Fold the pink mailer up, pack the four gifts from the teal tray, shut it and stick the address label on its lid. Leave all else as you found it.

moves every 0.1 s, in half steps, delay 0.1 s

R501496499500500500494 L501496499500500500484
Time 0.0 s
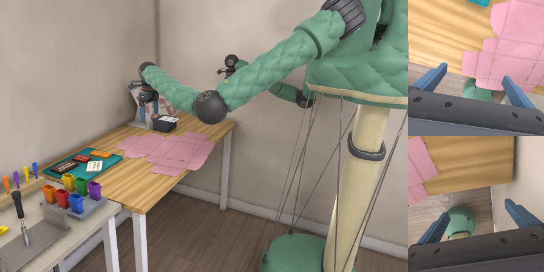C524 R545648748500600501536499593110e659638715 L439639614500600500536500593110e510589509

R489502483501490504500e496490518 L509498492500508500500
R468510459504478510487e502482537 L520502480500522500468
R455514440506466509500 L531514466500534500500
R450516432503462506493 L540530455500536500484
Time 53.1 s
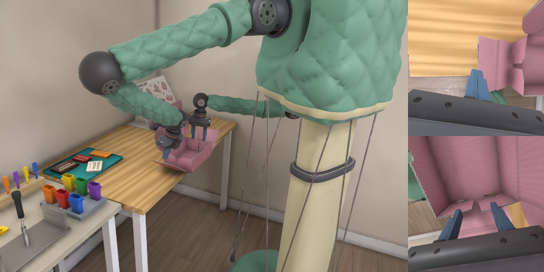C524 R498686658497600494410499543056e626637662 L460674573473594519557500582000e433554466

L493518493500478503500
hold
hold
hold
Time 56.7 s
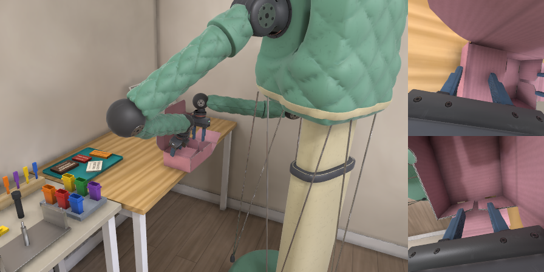C524 R498687658497600494410500543045e625637662 L470685613478587543552473581052e445590478

R511484497 L504536496489494506500
R516460496500502500496 L503534494484492507493
R520446495500514503500 L503534494482492510500
R521446496499528504496 L503536492479490510493
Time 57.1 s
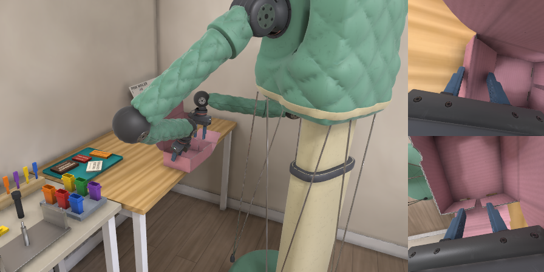C524 R499682658497600494410500544041e627637662 L470693613472590535549482585045e448596482

R524454502497536506500e519516470 L503532492479490510500
R523456509497538506496 L502528490482490510468
R522462514497536506500 L494518489487494507500
R521464521499536507496 L489512489494498503500
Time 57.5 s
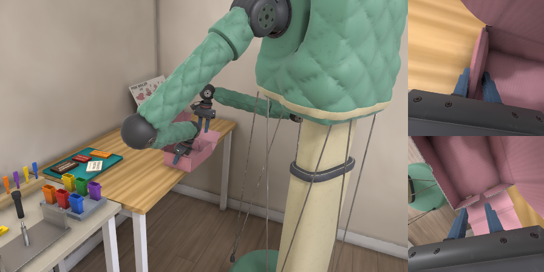C524 R504672659491599493424498565034e632640658 L470698612465591521544496590024e452604487

R522470526499536507500 L487510484500502500500
R521474530499536507496 L489508483506504497500
R519478534499536507500 L492506486507506496500
R519482537499534507496 L493506487506504497500
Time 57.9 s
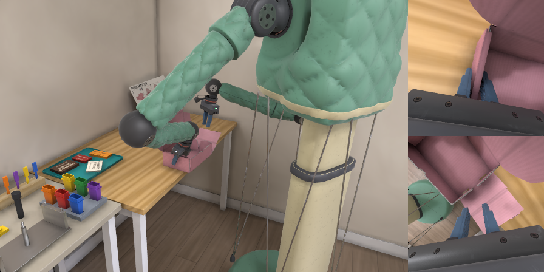C524 R508667664485599495444495583026e637642654 L469698610467591526546492588015e451602485

R521484538497536506500 L497506491497500500500
R522490540497536506497 L499506496489496506500
R519496543499536507500 L503510500484494507500
R518500538499534507500 L503510500486492506500
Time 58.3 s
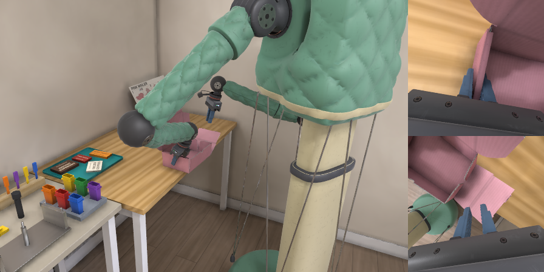C524 R511664672480598497464495593019e642644650 L468698609467591525546493588013e451601484

R510500524499522504500e502506479
L503510500497498500500
R503498500
hold
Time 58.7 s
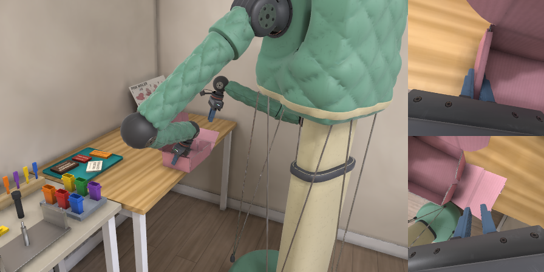C524 R513665677476597500479495598019e643645646 L468698609463591518544500590009e452604487

hold
hold
R507504516500514503497 L503518500
R512510533500530506496 L503524500
R514516540499538507500 L503530500
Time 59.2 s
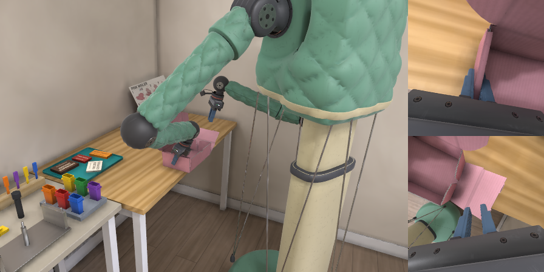C524 R513665677477597500480495598019e644645645 L468698609463591518544500590009e452604487

R511518540499536507497 L503534500500500500510
R508522534499536507500
R507524530499536507497 L501528499500498500500e504510510
R505526526499536507500 L496514499497496503500
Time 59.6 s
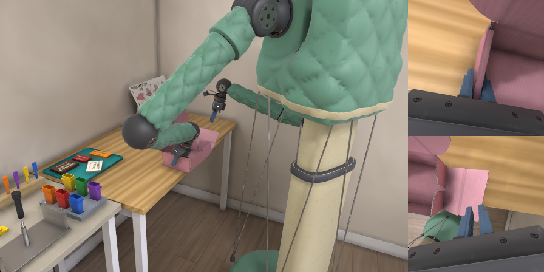C524 R515669685473596505505496600012e645647639 L468699609463591518544501590012e453605488

R504526521499536507497 L496506493491494506500
R500528517499536507500 L499508493
R497530511499534507500 L500506497499498504497
R499518507501522504500 L501504501504500501500
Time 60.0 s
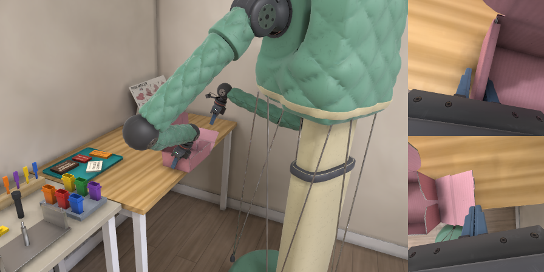C524 R515676691470595512534499594000e643649630 L468703608463592513542504591019e453606490

R501504501501508501500 L503502506510504499500
L503500506508504500500
hold
hold
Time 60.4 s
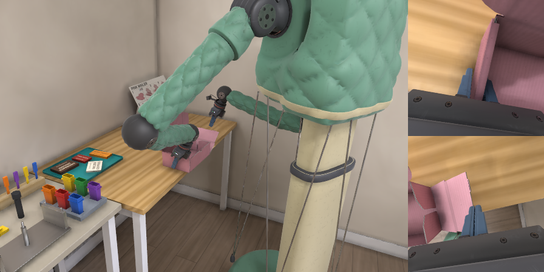C524 R515678692470594515543500590000e642650627 L468703609465592517543500590016e453605489

hold
L500502500501500504497
hold
hold
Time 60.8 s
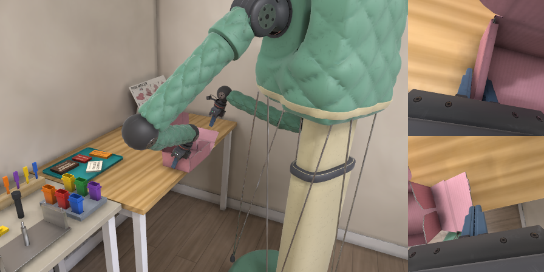C524 R515678692470594515543500590000e642650627 L468702609464592517543500590016e453605488

R494520508
R487544515
R484554518
R484548515499500501500
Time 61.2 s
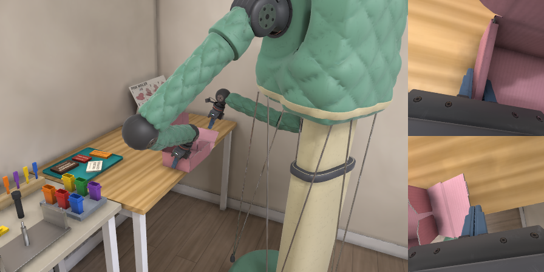C524 R514682693470594515543500590000e641650628 L468702609464592517543500590013e453605488

R483510491499500504500
R478474466496498507500
R471456447493496510500
R462460439491494511500
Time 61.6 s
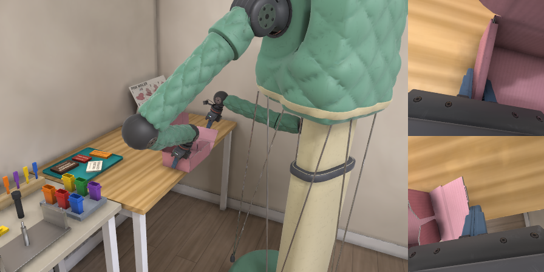C524 R509685692467593513543503590000e639650627 L468702609464592518544500590013e453605488

R457464433493494513500 L500502500
R458468437491494511520e472504469
R461468440486492511500
R465470439480490511540
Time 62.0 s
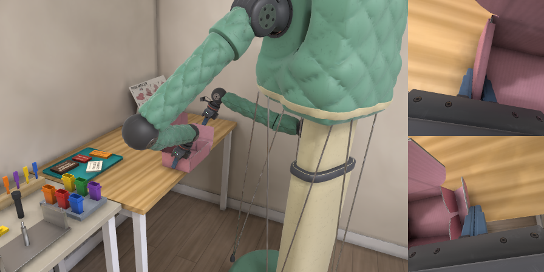C524 R501677679459591506539512591002e635650621 L468702609464592517543500590014e453605488

R469482443479488513533
R474494450480490511526
R472508449486492508500
R472520446493496504505
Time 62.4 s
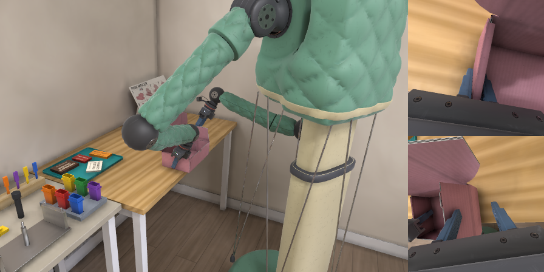C524 R494674668452587490531527591060e631651617 L468702609464592517543500590014e453605488

R478532452
R485534464501502499488
R492538474
R495538477504502499487
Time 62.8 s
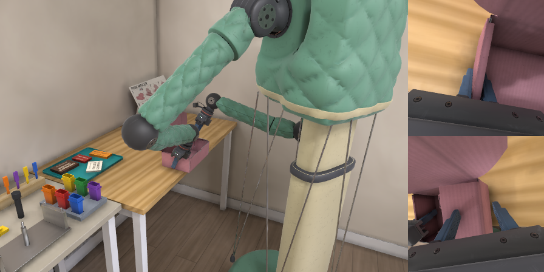C524 R490680661452587489530528591065e629651612 L468702609464592517543500590014e453605488

R500540489507502499500
R503538494509504497500
R506536503511506494500
R506534500514508492493
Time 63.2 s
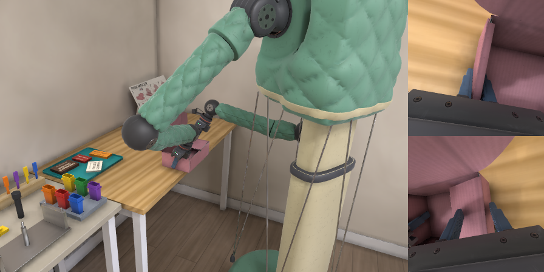C524 R489688658453588493532525591052e630651610 L468702609464592517543500590014e453605489

R507536501518508490500
R507538501521508490493
R508534506521510490500
R507530507518510490468
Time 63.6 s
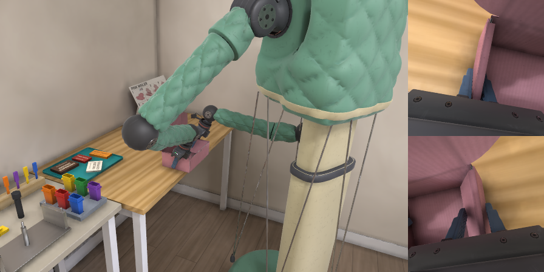C524 R490697658459591508539510592038e630651607 L468702609464592517543500590014e453605489

R504516513513506493500
R503510511
R504508516497498500500
R504506518494496503500
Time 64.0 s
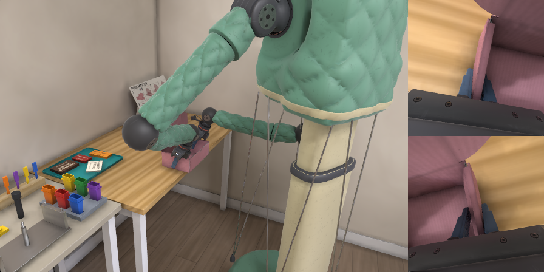C524 R491698659462591514542504591023e629651606 L468702609464592517543500590014e453605489

R505506517493496504500
R508504511494496503500
R507506507501500499500
R504506504509504494500
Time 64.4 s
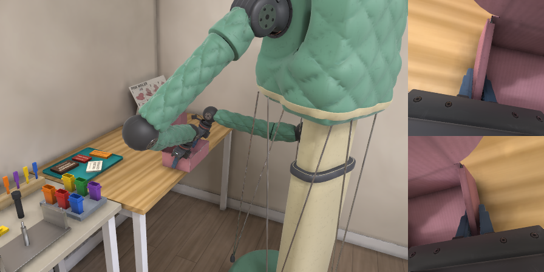C524 R491698661459591509540509591014e630651609 L468702609464592517543500590013e453606489

R504510504511506494500
R504510501511506494500
R503512500
hold
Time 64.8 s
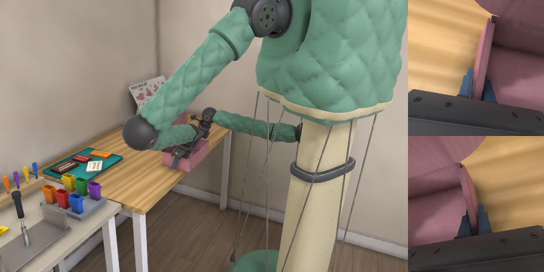C524 R491698662463591517543500591009e629651607 L468702609464592517543500590013e453606489

hold
R503518500
R503526500
R503530500
R503532500499504499510
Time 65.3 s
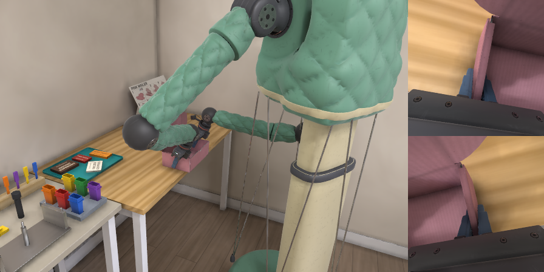C524 R491698662463591517542500591009e629651607 L468702609464592517543500590013e453606489

R503532500
hold
hold
R503502500501502501500
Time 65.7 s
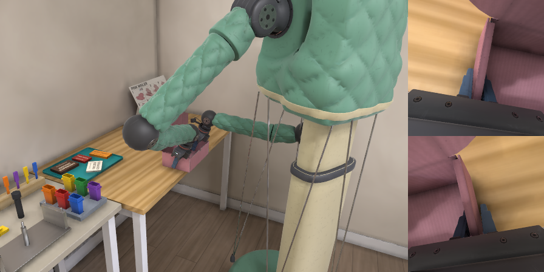C524 R491702662464592517543500590020e629651607 L468702609464592517543500590013e453606489

R506506503507504499500
R507508507510506496500 L500502497
R506508506509504497500
R503508503504502501497
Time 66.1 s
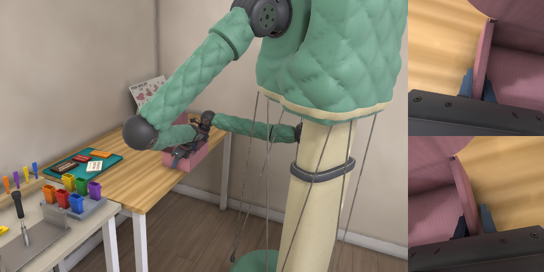C524 R491702662466592520544497590020e628651606 L468702609464592517543500590013e453606489

R500504497497498506500
R499502493491496508500
R500502494493496507500
R500504497499498504497
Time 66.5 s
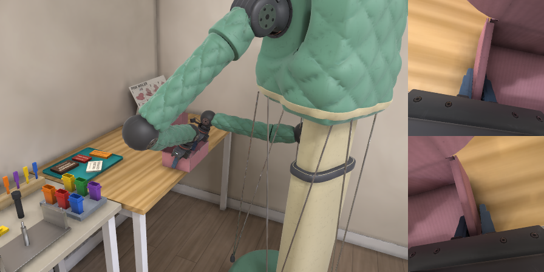C524 R491703662465592519544498590017e628651607 L468702609464592517543500590013e453606489

hold
hold
R503504500
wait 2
R503504500500500503497 L500502497501500501515
hold
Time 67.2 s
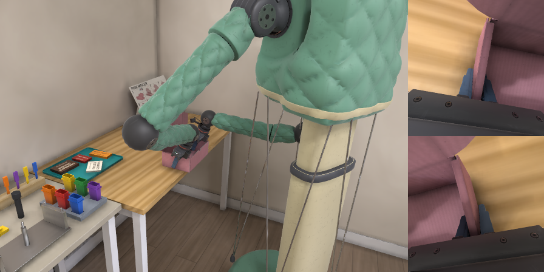C524 R491702662464592517543500590014e628651607 L468702609464592517543500590013e453606489

hold
R503504500501500501497 L499502499503502503500
hold
L500502497
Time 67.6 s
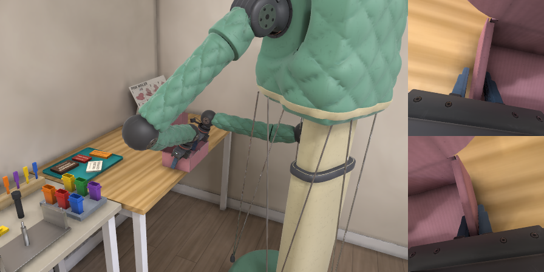C524 R491703662464592517543500590010e628651607 L468702609464592517543500590028e453606489

R496502501501498501500 L494498500500498503500
R486500506501494501500 L483490505500494503500
R482498507500492503500 L487464504503494503506
R489498506 L506424492
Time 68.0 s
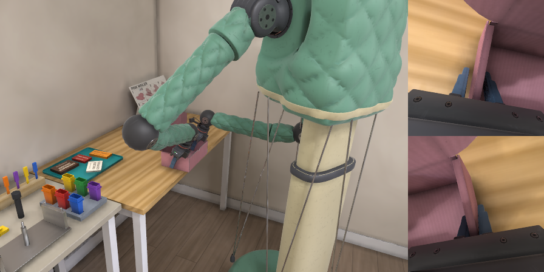C524 R489703662464592516541500591010e627651608 L466701610463592516541501591028e453606489

L526396478501498501508e472456477
L533388473
R496498499 L513402465500508500504
R483498494 L478432452497522500500
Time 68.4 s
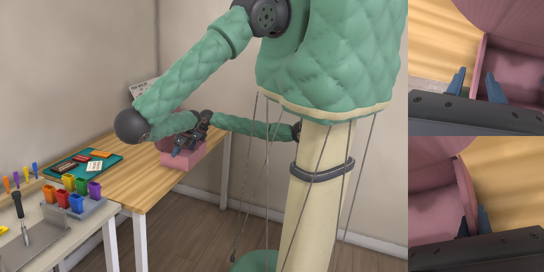C524 R488702663464592515539500592010e626651610 L470681606463591517540500592044e448598485

R465498487503502503500 L451456442496532499504
R448498481 L444472440496536499500
R435498477500502503500e441488508 L443480441496538499504
R432498477e447486540 L443486444496538499500
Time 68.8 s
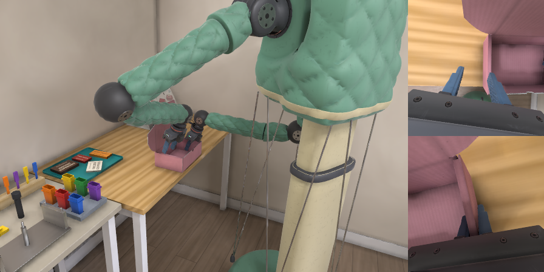C524 R480702660464592516540500592010e620650609 L461673594468592522559502580052e438577475

R434498478500502503500e451484567 L438490448496536499505
R438498480e454482576 L437496453496536499500
R445498481e451480559 L430498457496536499504
R456498484501502501500e456482541 L423500461497538497500
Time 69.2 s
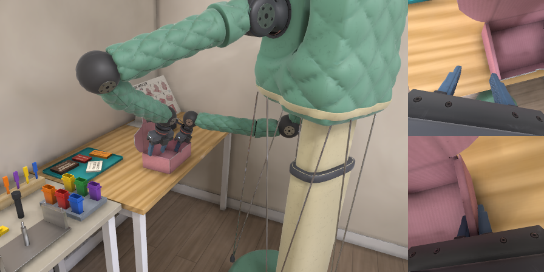C524 R466702655464592516541500591010e611647620 L447672583475593527579503562061e431553470

R472498488e469486525 L417504467497536497504
Re481492515 L410506471497536500500
R497498497500500503519 L408506478497536500504
L400504483496536499500
